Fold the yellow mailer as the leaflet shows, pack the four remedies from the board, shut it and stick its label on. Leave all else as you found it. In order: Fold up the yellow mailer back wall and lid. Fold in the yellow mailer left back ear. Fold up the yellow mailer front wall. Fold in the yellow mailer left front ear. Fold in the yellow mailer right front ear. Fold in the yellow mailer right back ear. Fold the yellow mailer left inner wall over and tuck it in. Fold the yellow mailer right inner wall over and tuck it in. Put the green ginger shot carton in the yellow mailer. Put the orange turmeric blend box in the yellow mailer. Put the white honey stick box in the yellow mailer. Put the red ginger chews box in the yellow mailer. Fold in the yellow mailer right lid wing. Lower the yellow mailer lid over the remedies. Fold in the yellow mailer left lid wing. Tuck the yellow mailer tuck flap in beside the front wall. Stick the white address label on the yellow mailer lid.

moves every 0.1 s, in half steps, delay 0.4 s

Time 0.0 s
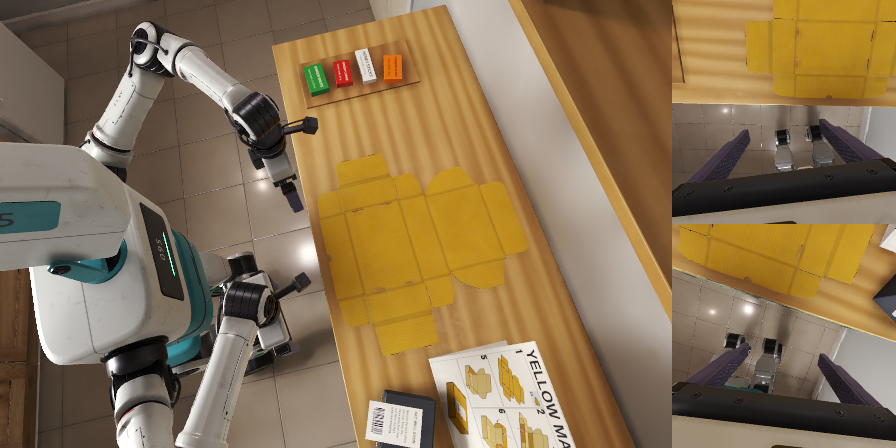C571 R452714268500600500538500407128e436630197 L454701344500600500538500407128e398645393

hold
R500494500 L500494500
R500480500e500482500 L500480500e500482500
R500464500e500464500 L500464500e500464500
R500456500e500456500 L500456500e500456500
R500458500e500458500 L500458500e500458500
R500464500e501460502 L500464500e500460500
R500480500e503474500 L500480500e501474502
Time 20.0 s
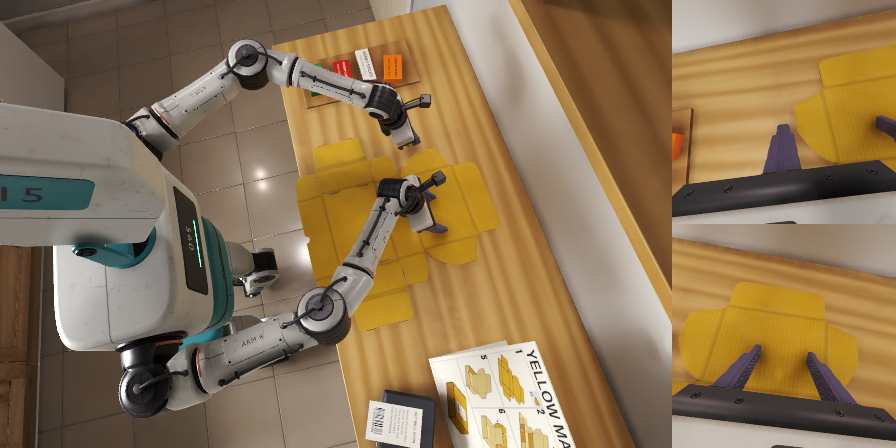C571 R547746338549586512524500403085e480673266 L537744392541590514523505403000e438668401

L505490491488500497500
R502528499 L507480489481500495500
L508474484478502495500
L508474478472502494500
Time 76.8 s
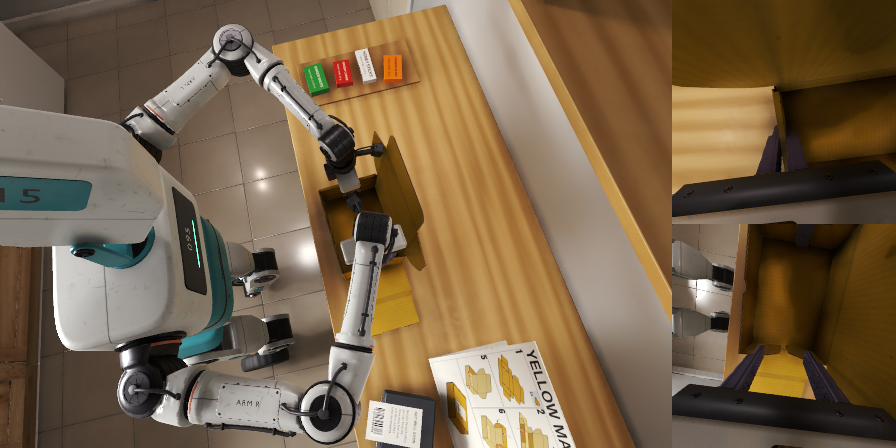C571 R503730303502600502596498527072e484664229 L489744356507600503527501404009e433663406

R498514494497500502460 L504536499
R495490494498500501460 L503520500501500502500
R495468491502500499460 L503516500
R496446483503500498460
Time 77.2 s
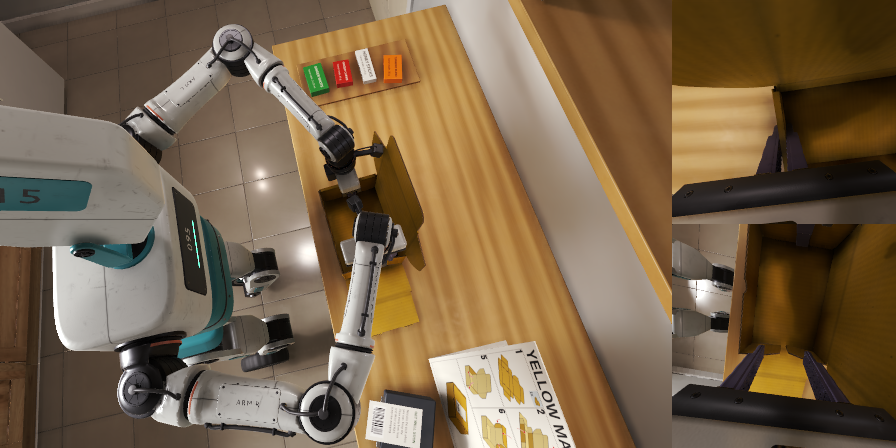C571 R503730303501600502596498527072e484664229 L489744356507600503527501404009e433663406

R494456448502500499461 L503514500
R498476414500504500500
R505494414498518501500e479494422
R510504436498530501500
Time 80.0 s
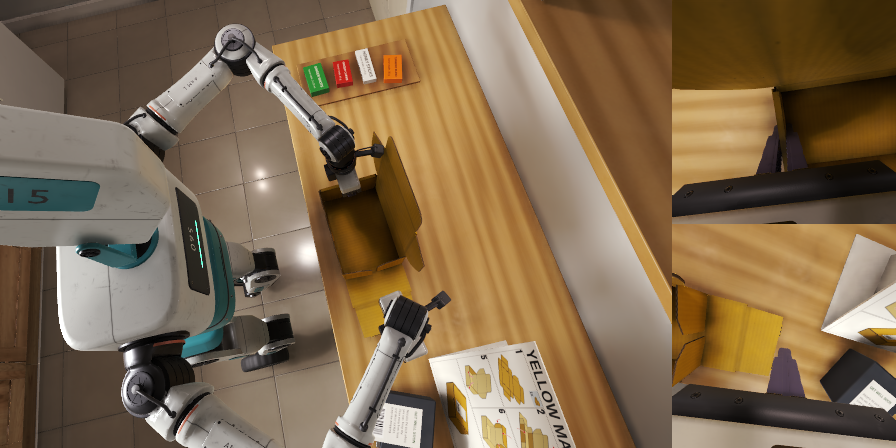C571 R516736260502600494533494406000e475665200 L489744356507600503527501404009e432663406

hold
R501506502
R498536501499502498500
R496564501499504498500
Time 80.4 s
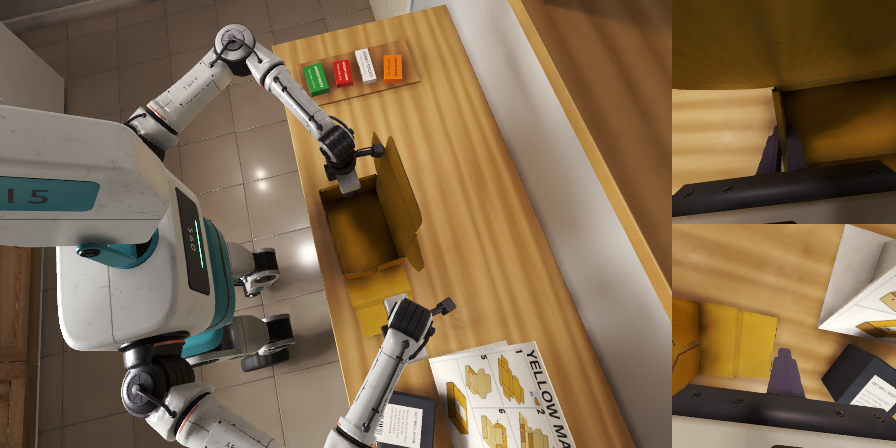C571 R517737259502600494528494404000e476666200 L489744356507600503527501404009e432663406

R497558502
R501534507
R498516517503500500500
R496506524
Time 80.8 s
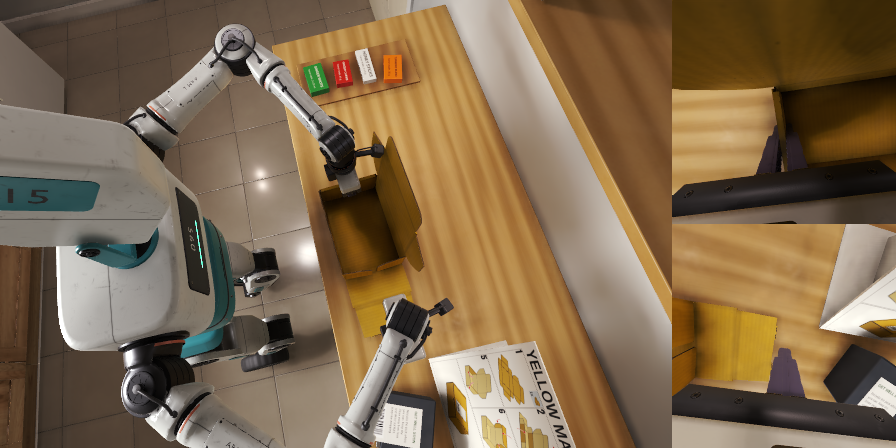C571 R517742259502600493526493404000e476667200 L489744356507600503527501404009e432663406

R495500522
R497492515503500500500
R497482512507500502500
R498474514514500504500
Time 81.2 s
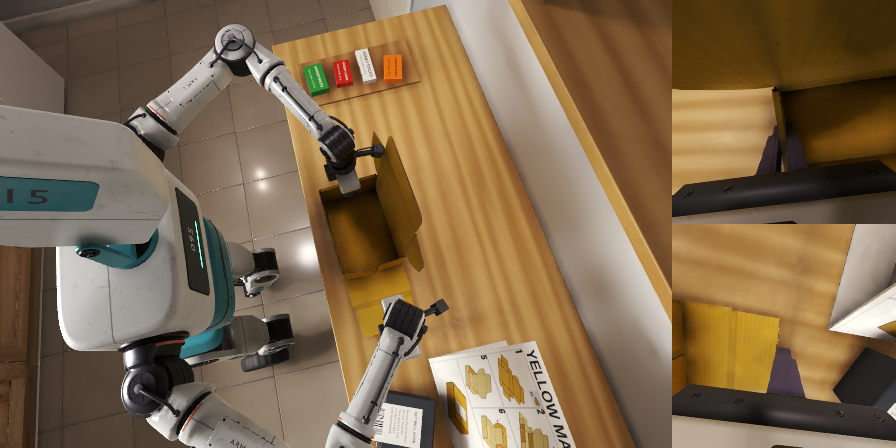C571 R516748260502600494525493403000e476671201 L489744356507600503527501404009e432663406

R497470515523498507500
R495468519532498508500e481494467
R494472525536500510500e477502462
R494480528537500511500e479514468
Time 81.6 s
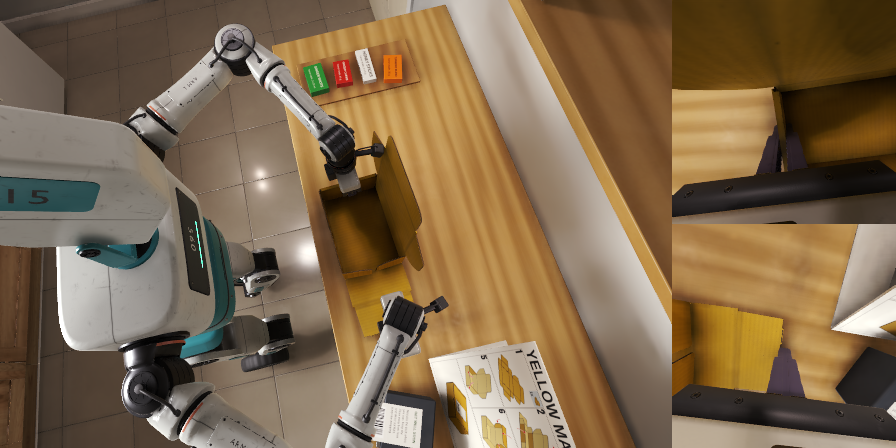C571 R516746262502600496525496403000e476671201 L489744357507600503527501404009e432663407

R494498528537500511500e479522471
R494510531539500510500
R491520533539500510500
R491526533537500508500
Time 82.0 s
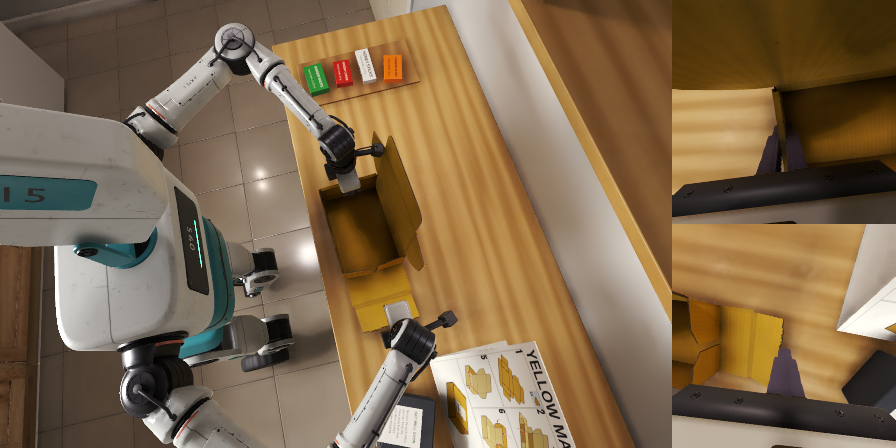C571 R515739265496598518525518405000e472670195 L489744357507600503527501404009e432662407

R492520529535502505500
R493508533531502503500
R494482531518502501500
R494454528505504496500
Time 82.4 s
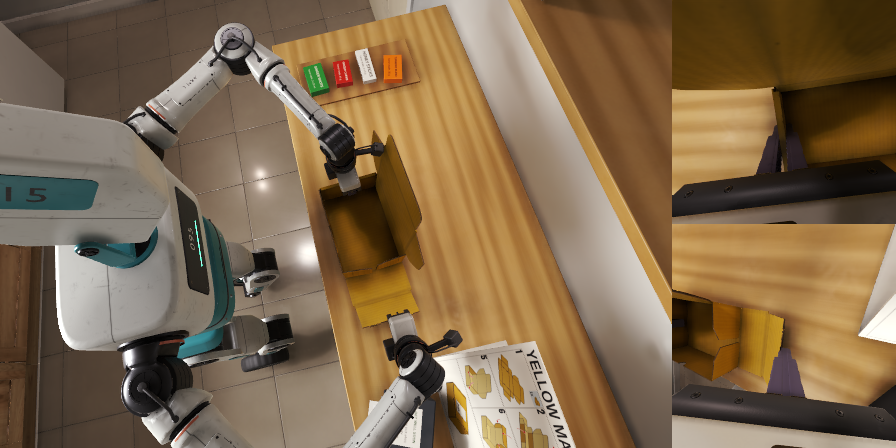C571 R514742270489590543523544413000e468675189 L489744357507600503527501404009e432663407

R493442533495504494500
R491442540489502493500e517464515
R488448553488502494500e527464527 Le505504496
R486460557488502494500
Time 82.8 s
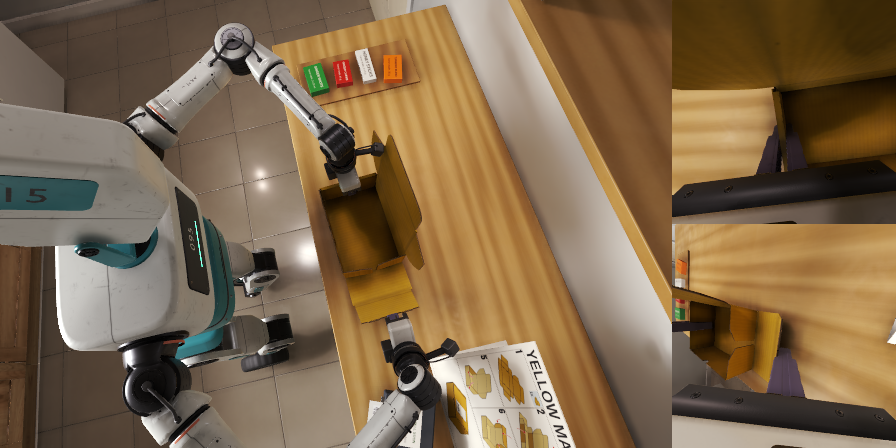C571 R512740276489580559521560422000e465680186 L489744357507600503527501404009e432663407

R491480540
R497498518499500498500
hold
hold
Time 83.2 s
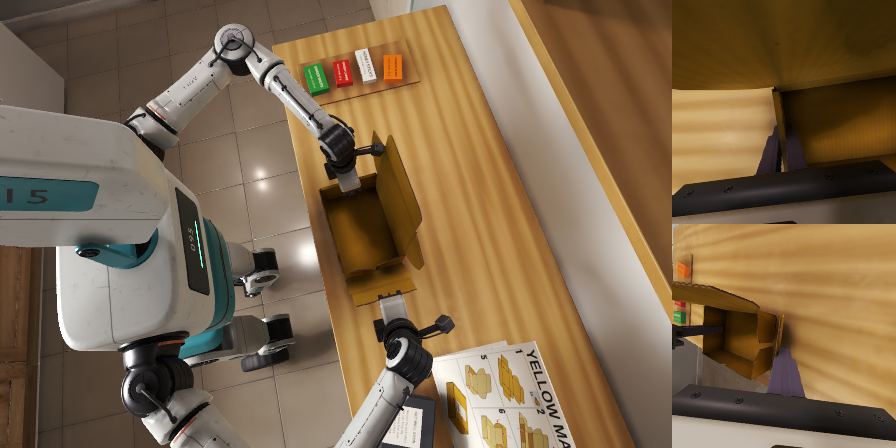C571 R510729282493585553521553418000e468674188 L489744357507600503527501404009e432663407

R503518498517500505540
R504528492530498509540
R505534493533500509540
R502534509529500508540
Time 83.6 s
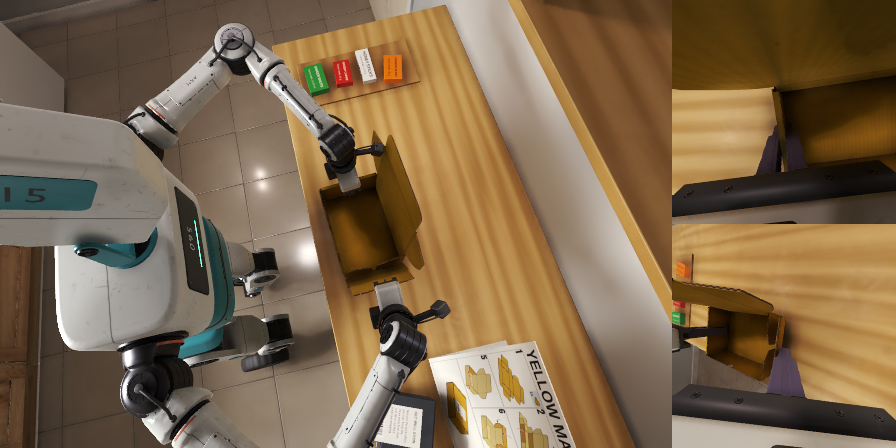C571 R509725287495586550522550416000e470671192 L489744357507600503527501404009e432663407

R495528529517500505540
R492520547501500502532
R488508556485500497500
R488498553474502493500
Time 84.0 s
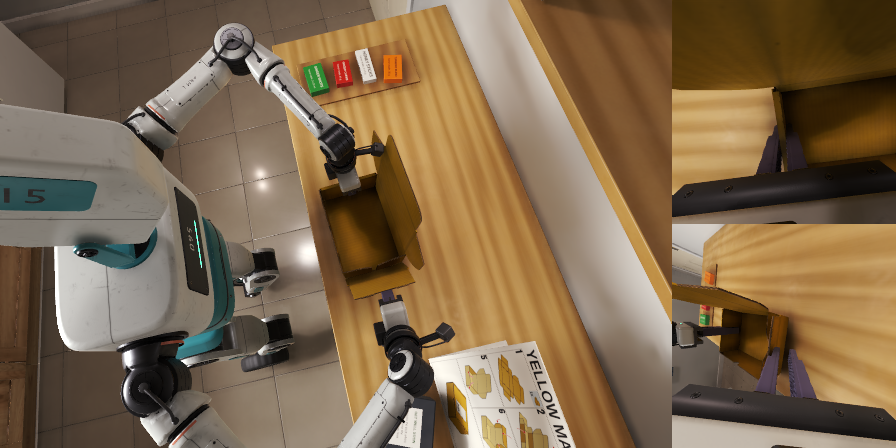C571 R509728286490574567519567429028e466677186 L489744357507600503527501404009e432663407

R489494550470502491500e542456556
R488492553467500491500
R487498548463500492500
R490504542463500492500
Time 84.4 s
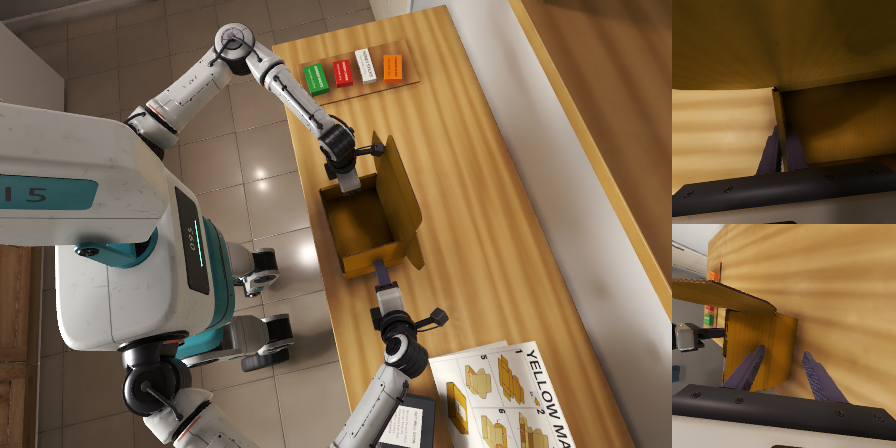C571 R507731295490575565520565427070e469680190 L489744357507600503527501404009e432663407

R494508528464500490500
R498510517464500490500
R501514507463500489500
R502514503466500489500
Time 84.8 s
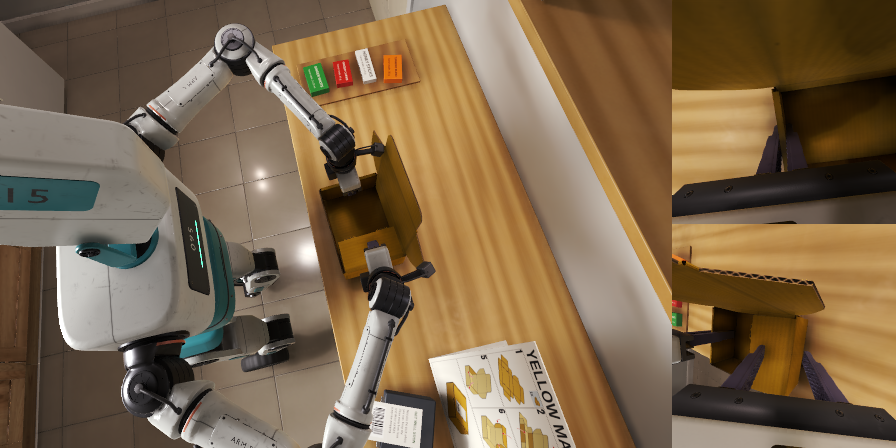C571 R504730306496590544523544413070e478670204 L489744357507600503527501404009e432663407

R501510502478500495500
hold
hold
hold
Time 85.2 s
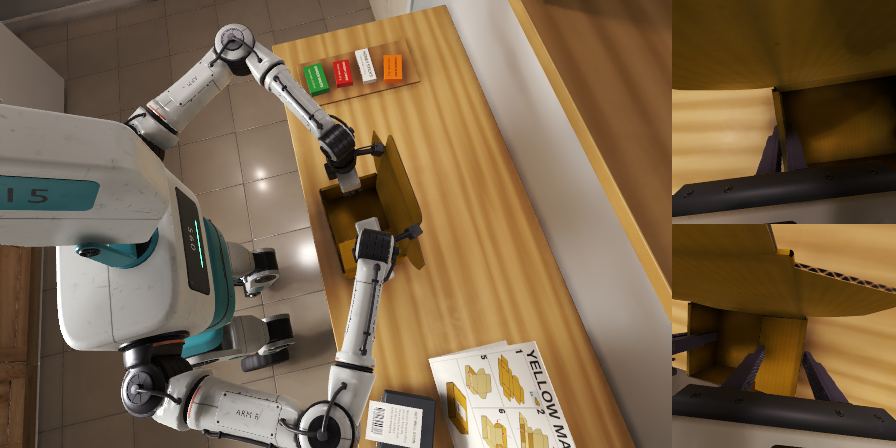C571 R504732309503598518526516405070e483663222 L489744357507600503527501404009e432663407

R502518493497500500480
R506534488493500498500
R506542485492500499500e502508506
R504540486492500499500e502504509
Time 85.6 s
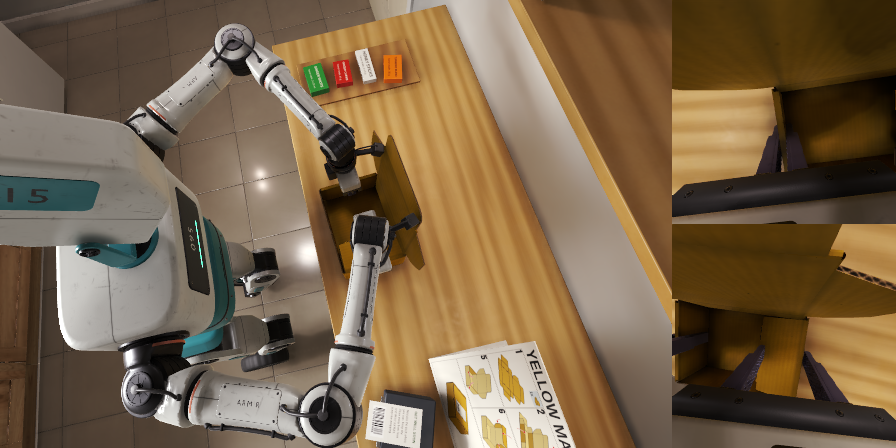C571 R503732309505599512526510404070e484661228 L489744357507600503527501404009e432663407

R503540485490500497500
R504538486492500499500
R504526492494500499500
hold
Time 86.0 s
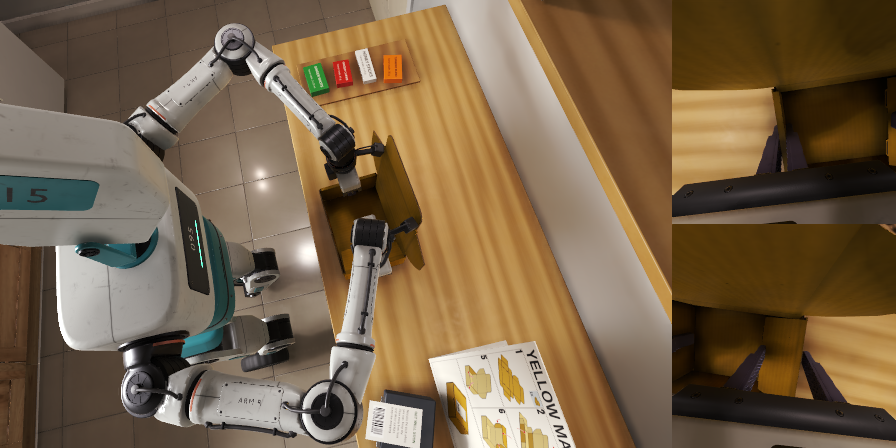C571 R504739307505600507526506404056e484662229 L490744357507600503527501404009e432663407

R502502499
R502502499
R502502499500500500460
R503500495500500500460
